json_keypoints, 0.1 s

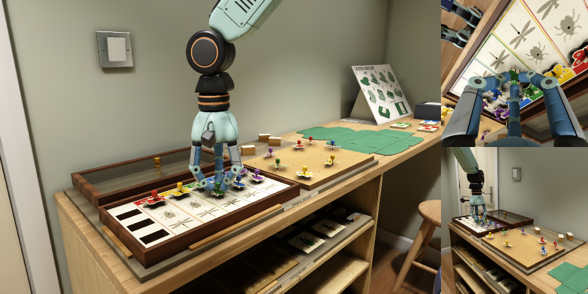R 403 201 60, 0 -2 -100, 97 23 0, 16, tips 0 -16 146, 14 8 146, -14 8 147. Base. Camera -35 561 291, 74 -62 -27, -65 -76 -3
{"arm": {"points": [402.9, 202.8, 180.1, 385.6, 196.3, 60.1, 421.1, 204.8, 60.1], "thumb": [0.0, -16.3, 146.1], "index": [14.0, 7.8, 146.3], "middle": [-14.1, 8.4, 146.8]}, "base": [0.0, 0.0, 0.000]}

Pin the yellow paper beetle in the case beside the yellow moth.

{"arm": {"points": [402.9, 202.8, 185.1, 385.4, 196.3, 65.1, 421.2, 204.8, 65.1], "thumb": [0.0, -16.5, 146.1], "index": [13.9, 7.9, 146.3], "middle": [-14.1, 8.6, 146.8]}}
